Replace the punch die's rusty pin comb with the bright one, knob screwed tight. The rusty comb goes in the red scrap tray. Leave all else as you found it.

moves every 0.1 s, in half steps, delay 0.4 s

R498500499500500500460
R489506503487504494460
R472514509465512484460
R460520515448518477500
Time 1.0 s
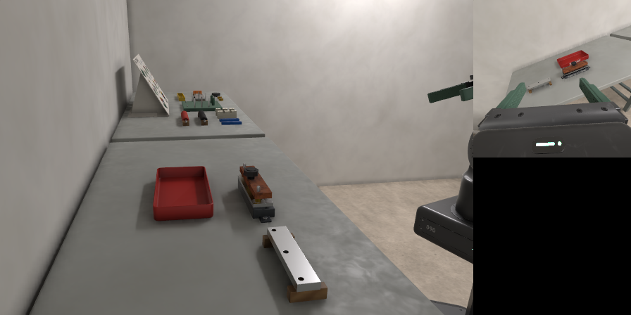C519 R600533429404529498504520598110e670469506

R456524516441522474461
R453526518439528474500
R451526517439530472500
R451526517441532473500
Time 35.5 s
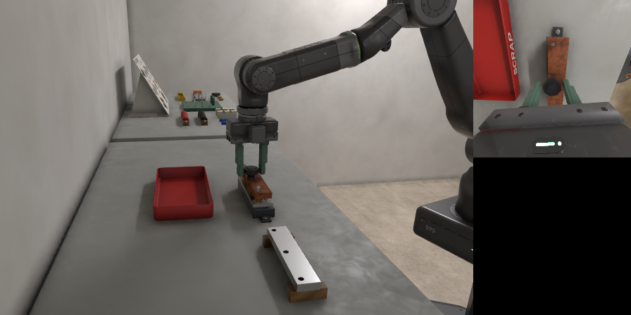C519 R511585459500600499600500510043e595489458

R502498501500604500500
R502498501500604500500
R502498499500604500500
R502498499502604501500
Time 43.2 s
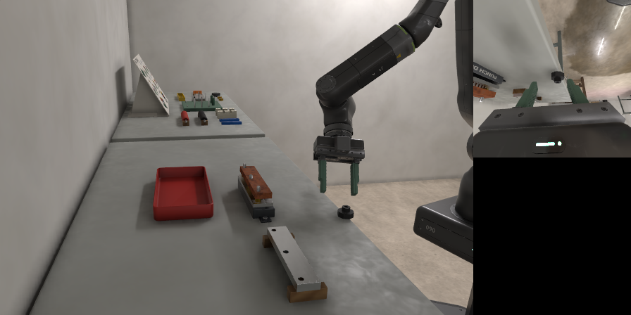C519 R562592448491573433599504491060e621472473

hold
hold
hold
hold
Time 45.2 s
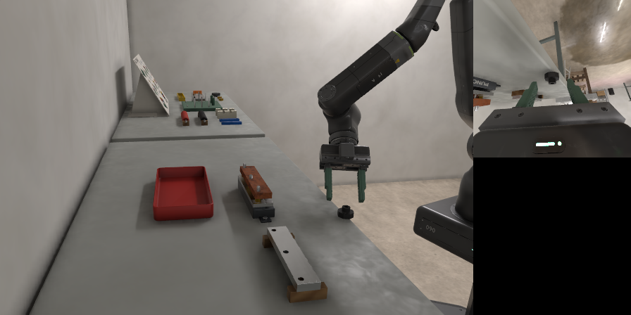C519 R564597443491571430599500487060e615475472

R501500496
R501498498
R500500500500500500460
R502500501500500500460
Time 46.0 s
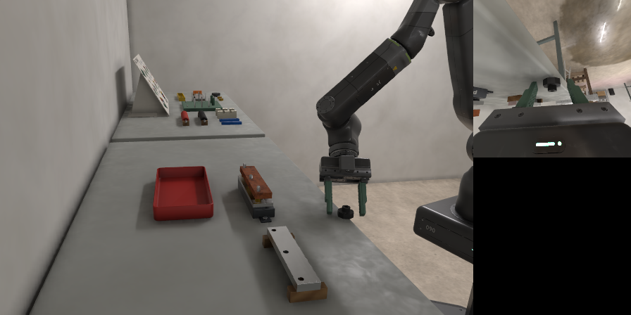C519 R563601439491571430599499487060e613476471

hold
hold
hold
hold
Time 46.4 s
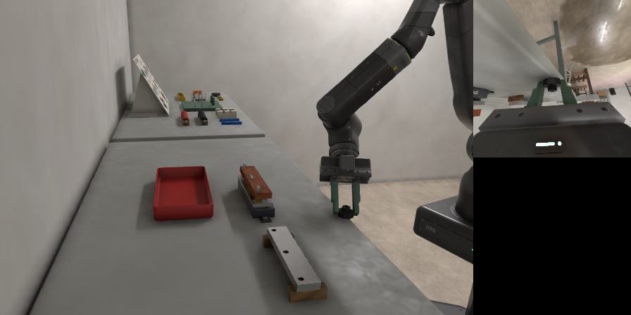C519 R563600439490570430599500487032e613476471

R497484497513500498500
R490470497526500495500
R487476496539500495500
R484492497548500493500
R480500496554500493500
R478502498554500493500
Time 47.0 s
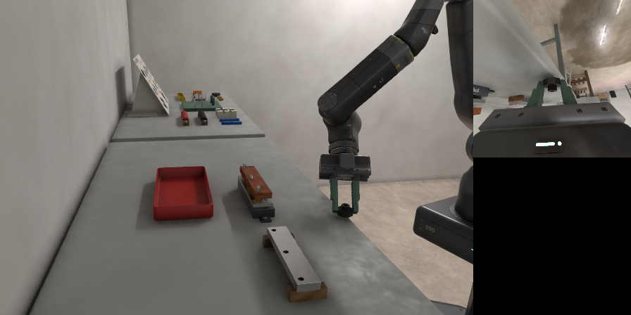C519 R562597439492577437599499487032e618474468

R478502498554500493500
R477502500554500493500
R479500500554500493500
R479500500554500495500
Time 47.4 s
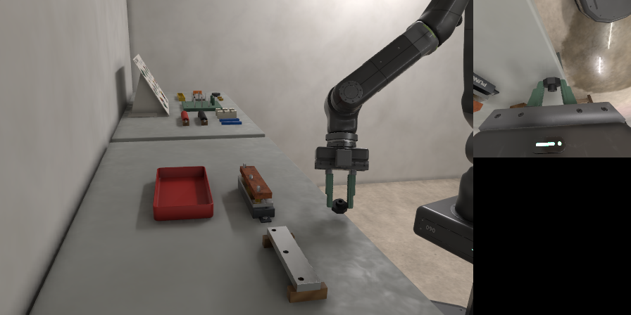C519 R558597438497595469599499487032e623472458

R479498500556500495500
R479494500554500493500
R480494498554500493500
R480494498554500493500
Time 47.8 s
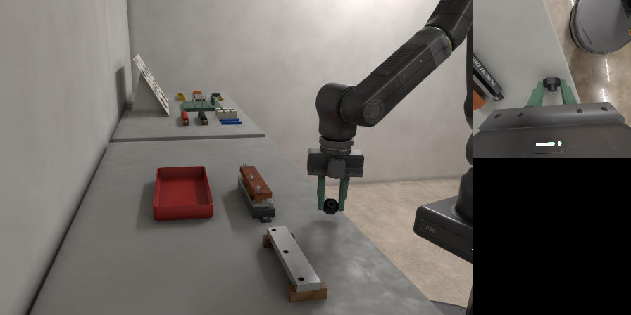C519 R553597438502600509599499487032e618476447

R480494498554500493500
R482494499550500494500
R488508499535500495500
R494520500518500497500
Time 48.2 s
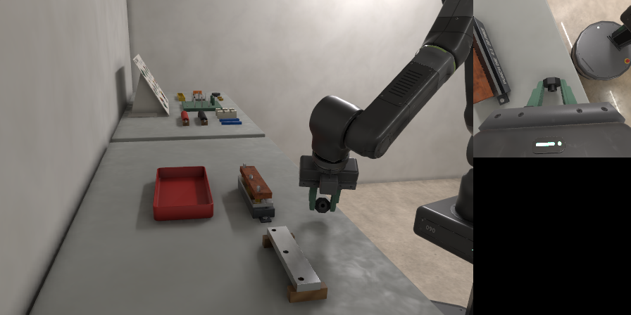C519 R548596437507587548599500487032e610485434

R498520501
R502514501502500501518
hold
R501502502
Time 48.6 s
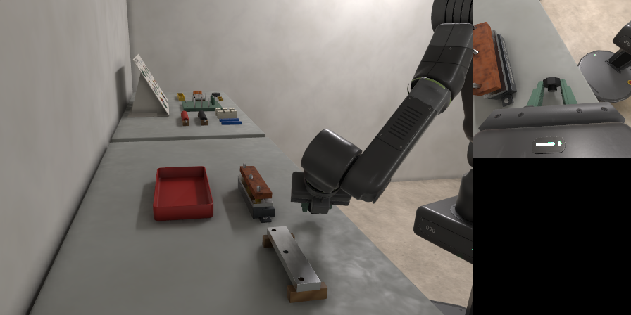C519 R545598437510571570599500486032e602496424

hold
hold
hold
hold
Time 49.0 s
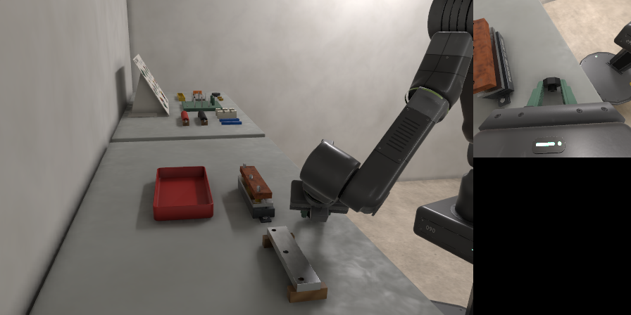C519 R545600437510570570599500486050e601497423

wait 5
R501498502479500502500
R501496504457500506500
R503494505445500509500
R504496501441498508500
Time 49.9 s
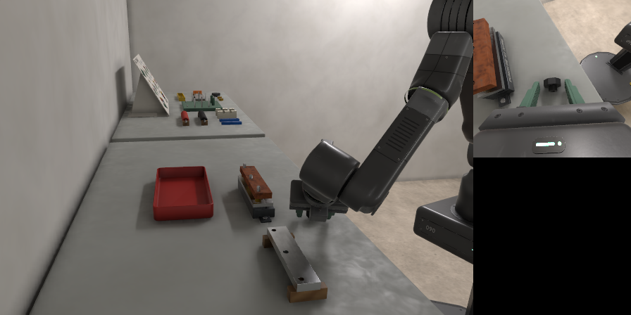C519 R545600437510571570599500486050e601497424

R502498501441498508500
R501498498441500508500
R501498496441500508500
R501498498441500508500
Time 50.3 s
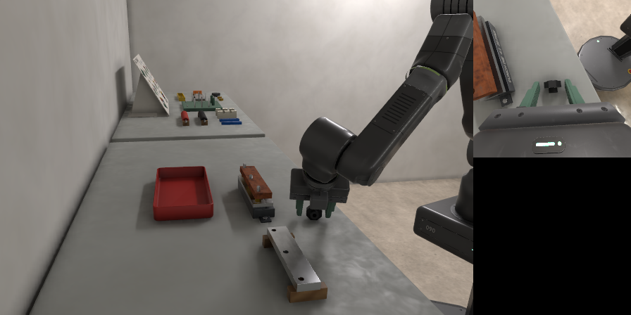C519 R545599437506589545599500487050e608486436

R502500499441500508500
R503502497442500506500
R502500494444500507500
R501500496443500509500
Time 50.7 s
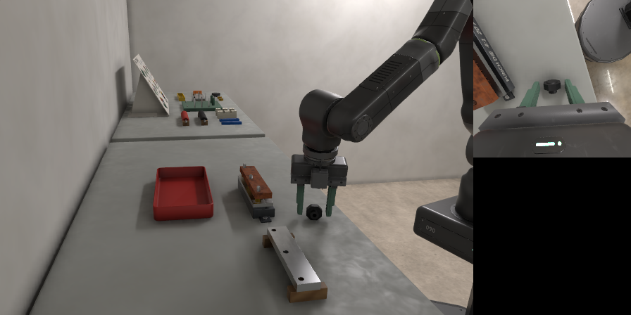C519 R545599437501600502599500487050e613479449

R503500497441500508500
R503500497444500507500
R501500496458500507500
R501500498474500503500
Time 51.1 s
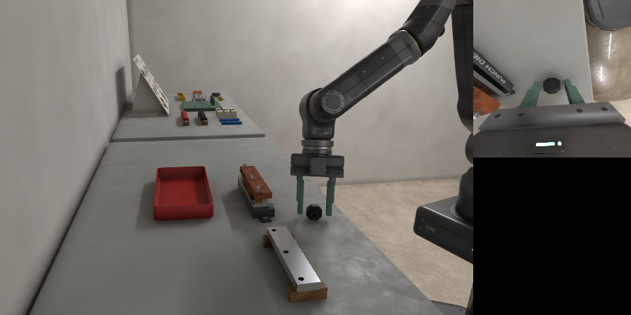C519 R545600436495592461599500487050e611478460

R502498499487500500500
R502498499496500501460
R504498499500500500460
R502500499500500500460
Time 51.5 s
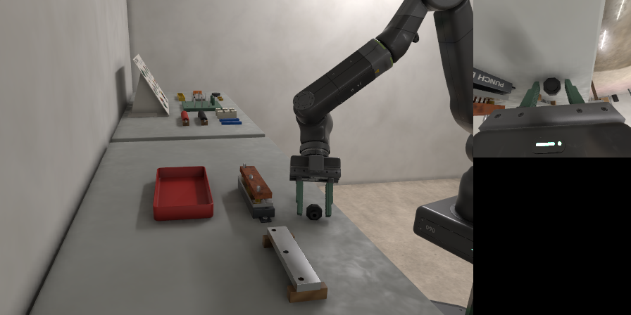C519 R545600436491573432599500487050e604481468

R502500499
R502498501500500500467
hold
hold
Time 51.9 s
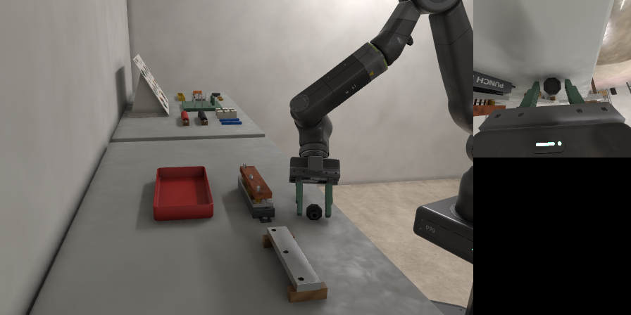C519 R545600436491570430599499487040e604482469

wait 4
R502500499
R503498497
hold
hold
hold
R504490501517500499500
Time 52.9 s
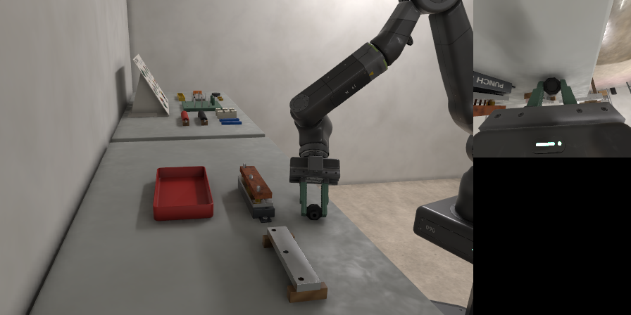C519 R545600436491570429599500487032e604482469

R504480501533498495500
R504482501543498494500
R501494502550500494500
R501498502554500495500
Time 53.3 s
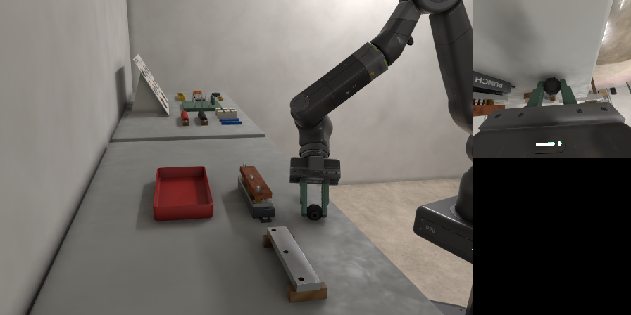C519 R545600436491571430599499487032e606481468

R501500502554500495500
R501500504554500495500
R501502504552500492500
R501500504552500492500
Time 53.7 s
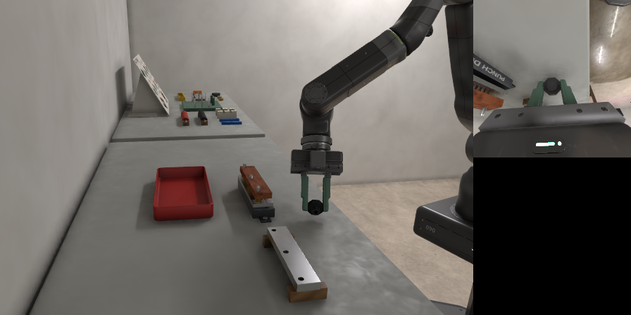C519 R545597436496590458599499488032e613477458

R502498507554500495500
R502496507554500495500
R503496505552500494500
R501494504552500494500
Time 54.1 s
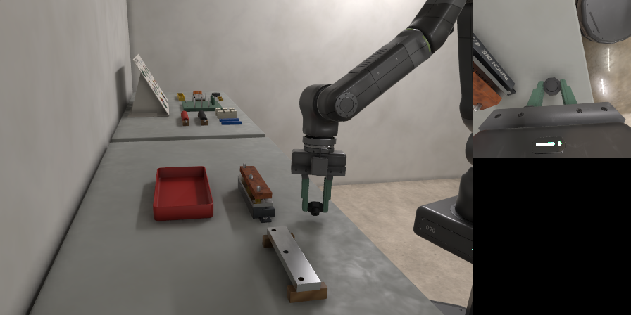C519 R545598437500600495599499487032e613478448

R501492504552500494500
R503494505552500492500
R503496503550500494500
R501506502535500495500
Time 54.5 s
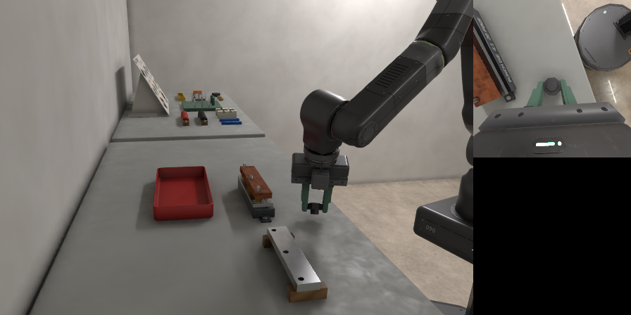C519 R545597438505594534599500487032e609484437

R501516502520500497500
R501518502
R502514501502500499518
R501506502
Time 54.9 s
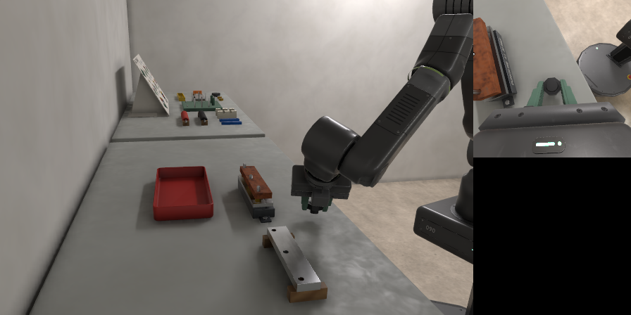C519 R545596438508575566599500487032e603493426

hold
hold
hold
hold
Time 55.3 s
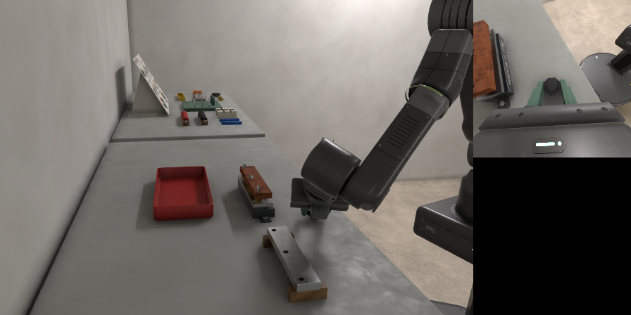C519 R545600438509570570599500487033e601496424

hold
hold
hold
R501500502
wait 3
R502472501498498499500
R500442500499496498500
R497418503497494495500
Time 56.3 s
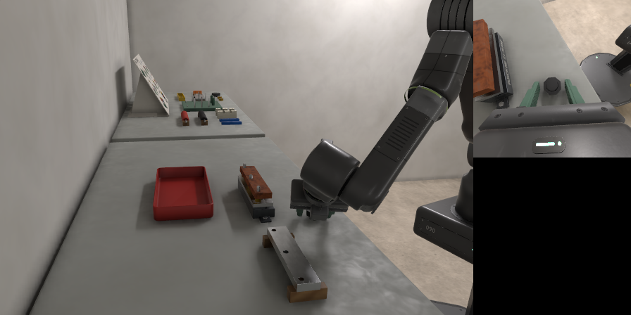C519 R545600439509571570599500487050e601496424

R489414509495492494508
R464436525488490497500
R436468542482486499500
R418490553477482502500
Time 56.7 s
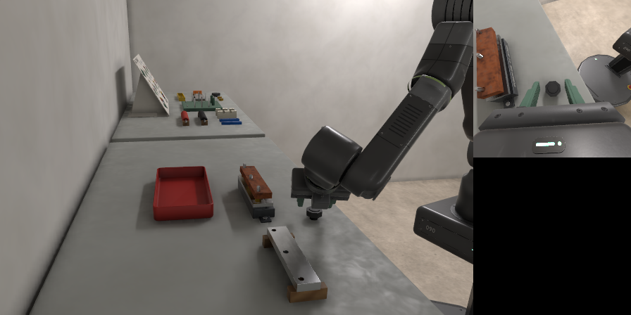C519 R545590439509571570599497490050e605491428

R413498556474480503500
R413502554474480505500
R421506550477480506500
R441514537484484504500
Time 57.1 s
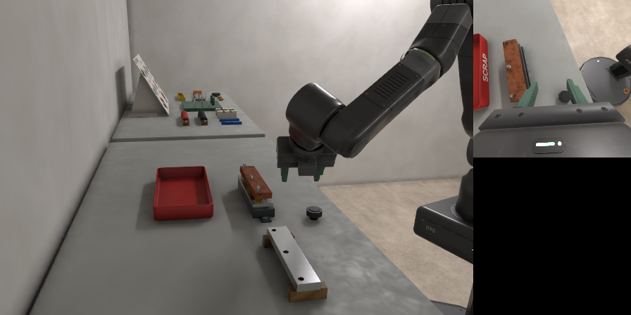C519 R532581446503579561600495501058e605487437

R464524525489490501500
R480534517495494503500
R494540515499496502500
R501532511
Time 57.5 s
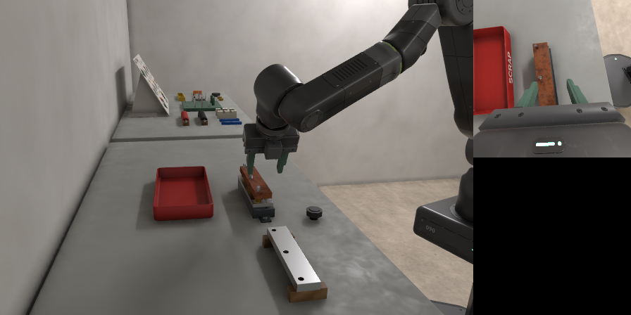C519 R516582457494588547599499515058e599489445

R502518509
R503508505
R501502502
hold
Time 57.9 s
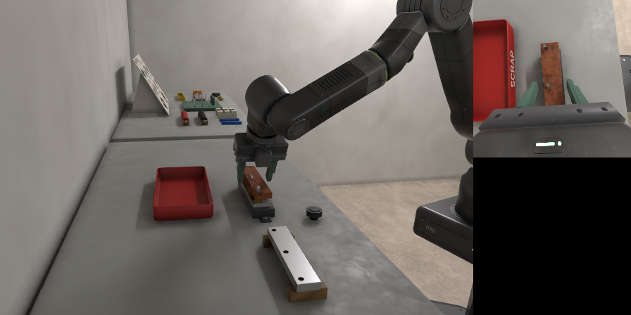C519 R513590460492589545598500518058e596492446

R502498501500500500460
R502498499500500500460
R502498499500500500460
hold
hold
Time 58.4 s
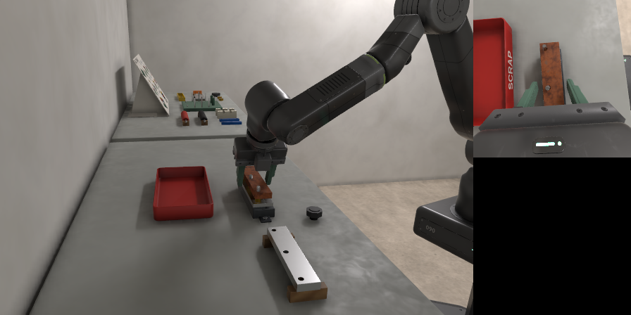C519 R513591461492589545598500518058e595492446

R500500500499500502462
hold
hold
hold
hold
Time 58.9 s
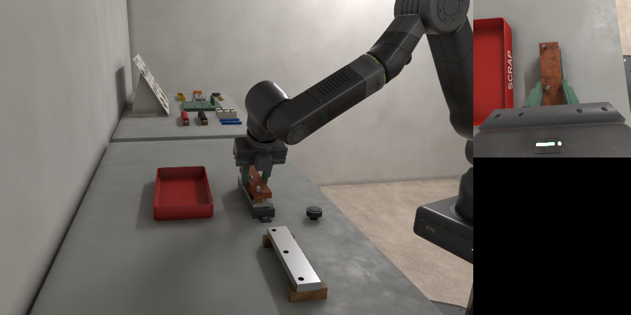C519 R513591461492589545598500518038e595492446

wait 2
R500484500
R500468500
R502456501500500500500
R500450500
R500446500
R502446501
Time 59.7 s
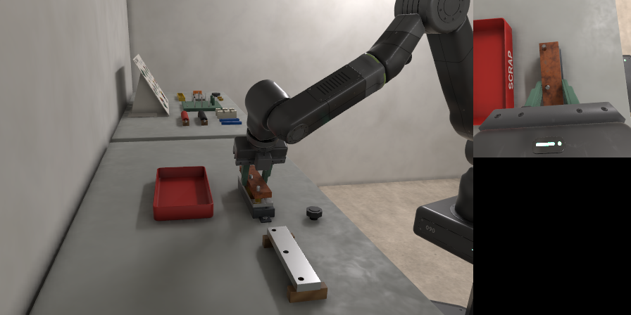C519 R513589461492589544598500518038e596491446

R502454499
R502470499
R502486499
hold
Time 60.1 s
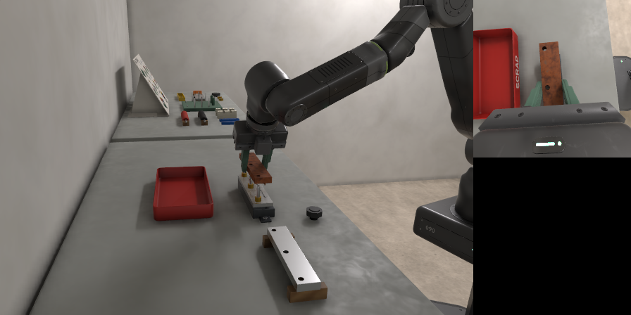C519 R513580461492589544598500518038e599488448

hold
B504498500
B515493500
B529487500
B538484500
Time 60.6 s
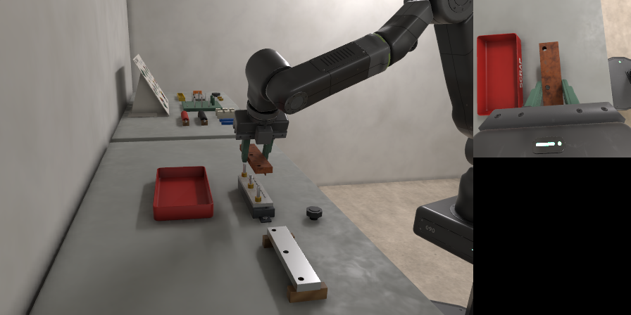C519 R513576461492589544598500518038e600487448

B537485500
B527489500
hold
hold
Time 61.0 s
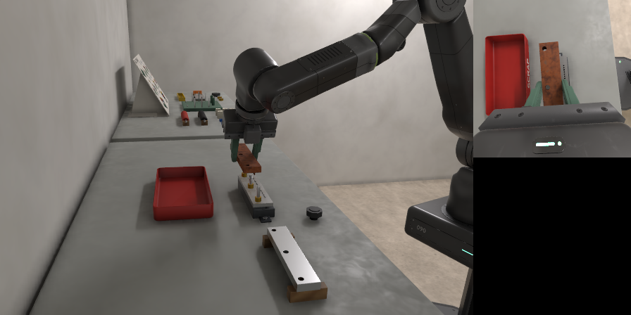C519 R501576460492589544598500518038e589487447

hold
hold
hold
hold
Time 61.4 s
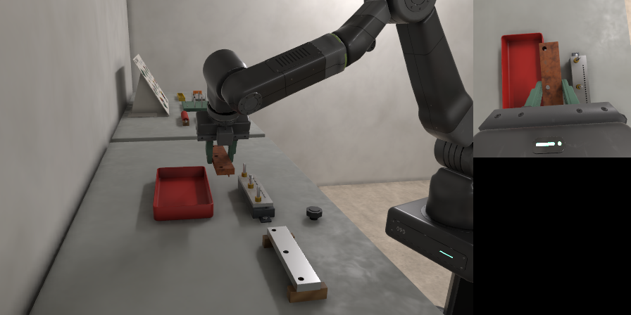C519 R494576459492589544598500518038e582487447

hold
R500494500
R482494505
R460494509
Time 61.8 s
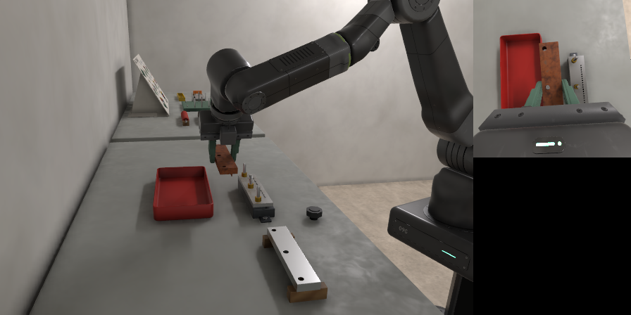C519 R494576459492589544598500518038e582487446

R435496515500502500500
R422496519
R420506523501502502500
R430518519501502502500
R455530512
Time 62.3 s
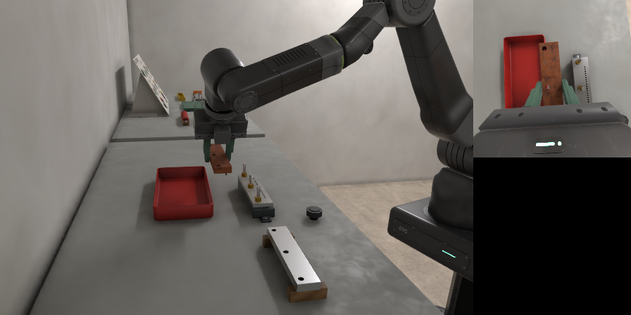C519 R487576461493589544598499518038e575493446

R480536505
R496526499
R501512498
hold
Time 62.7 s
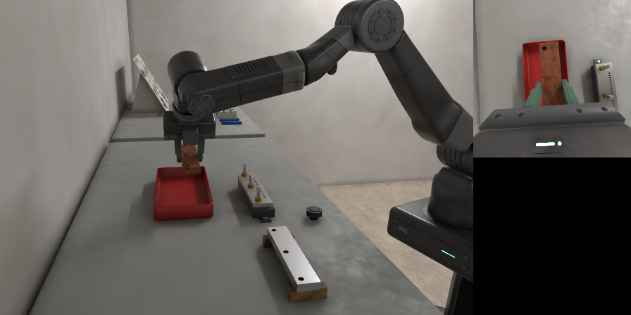C519 R471580465493589545599500516038e563505447

hold
R504494499
hold
R502498499500502500500
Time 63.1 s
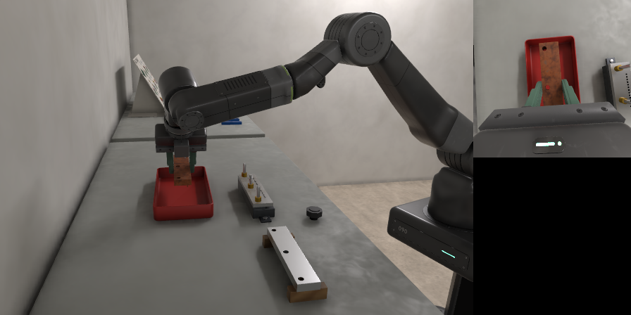C519 R469586465493589545599500516038e561508447

R502516499
R502536499
R502538499
R502530499
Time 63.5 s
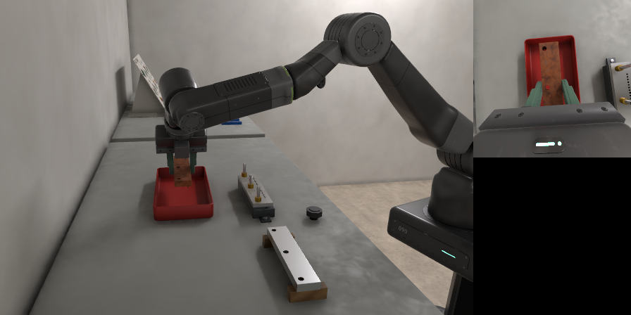C519 R469586465493589545599500516038e561508447

R502520499
R502514501500500500524
hold
R502496499
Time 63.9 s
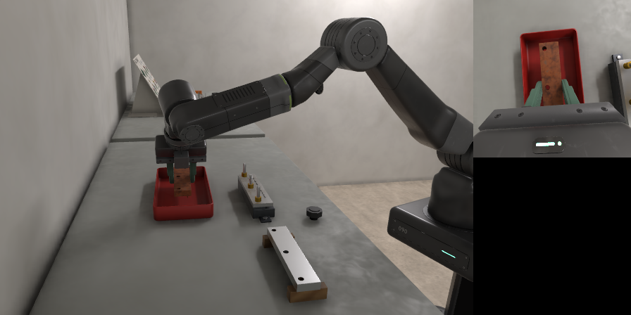C519 R469594465493589545599500515038e559511446

hold
hold
hold
hold
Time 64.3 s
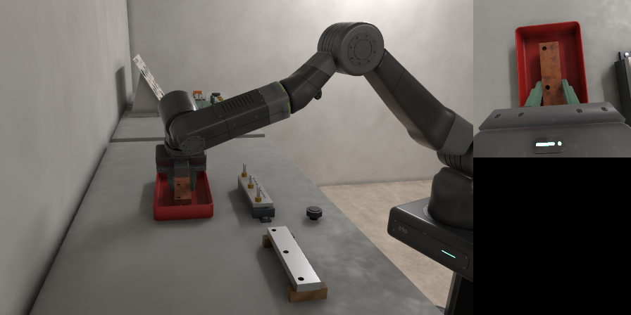C519 R469598465494589544599500515038e558512446

hold
hold
hold
hold
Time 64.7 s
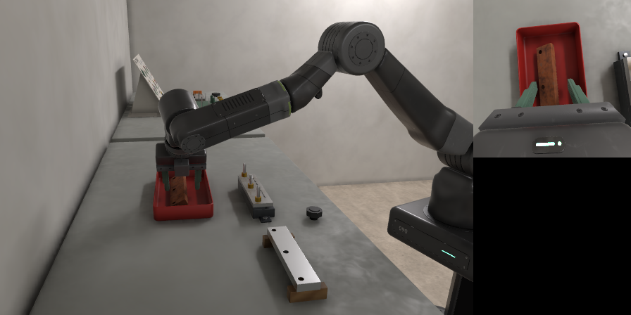C519 R469597465493589545599500515062e558512446

hold
R504498499
hold
R502498499
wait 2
R502472499
R502446499
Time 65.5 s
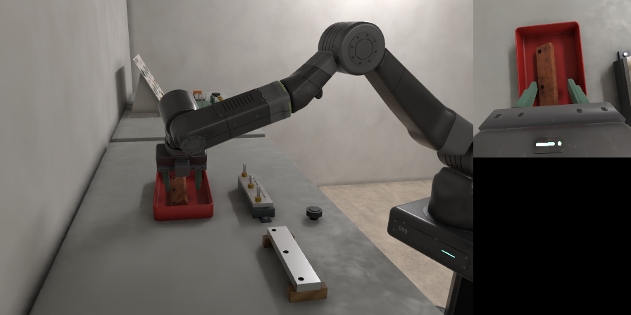C519 R469597465494589545599500515062e559512446

R506428493497498503500
R515428484492498506500
R531438457482496513500
R547458432470494518500
R558472417462492522500
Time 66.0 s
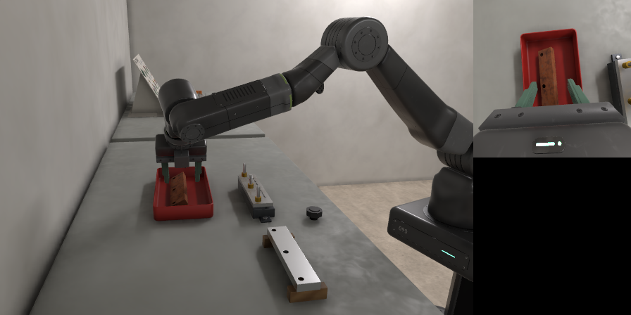C519 R469588465493590544599501516062e561508446

R561482413459492526500
R564486410460492522500
R564488410462492516500
R566492411465494506500
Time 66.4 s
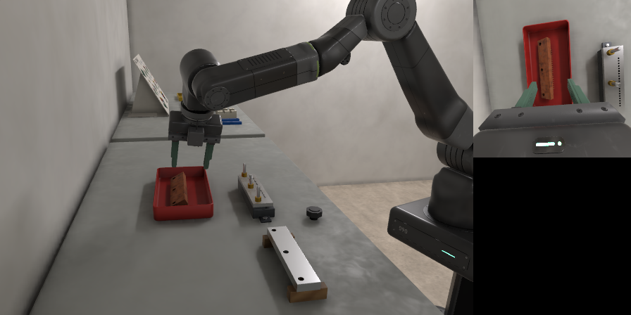C519 R478578452479595525597516518062e576491447

R569496414467494499500
R571502412468494489500
R573504413470494481500
R575508414472492473500
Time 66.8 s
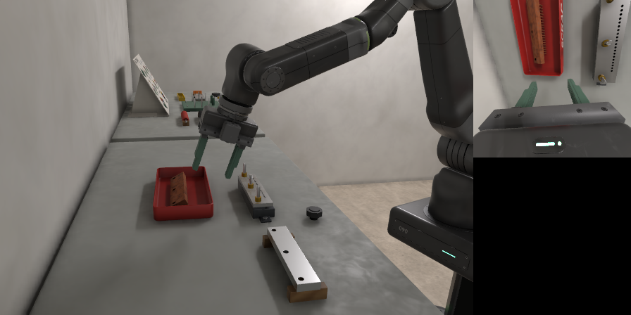C519 R492576432467594496593533516062e593479448

R575510414474490467500
R575514415477490464500
R570516423479492465500
R555526441483494472500
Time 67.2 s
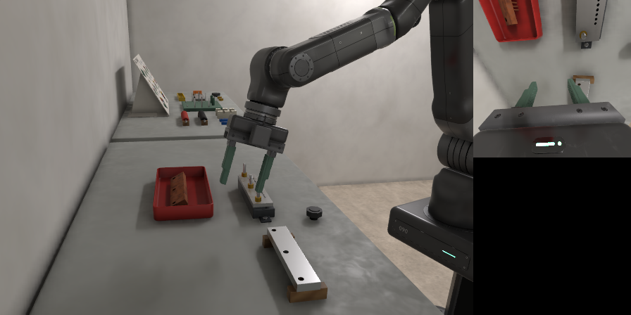C519 R508577414479594474596524513062e599476447

R535536464489496482500
R517532484495496490500
R506518495
R502508501498500499500
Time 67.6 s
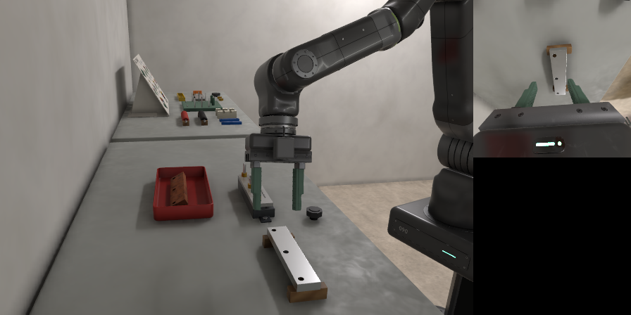C519 R522581398503592460599504516062e597478444

hold
hold
hold
hold
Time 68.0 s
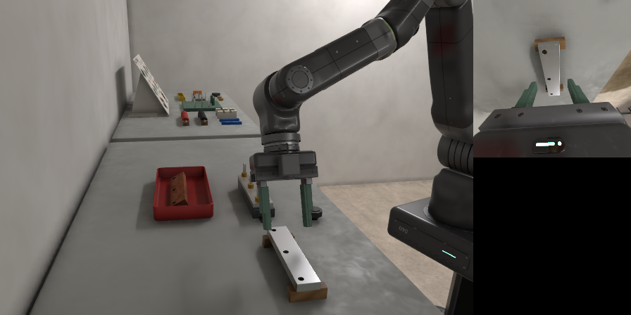C519 R524586395507590458598500518062e594480442

hold
R499500502
hold
hold
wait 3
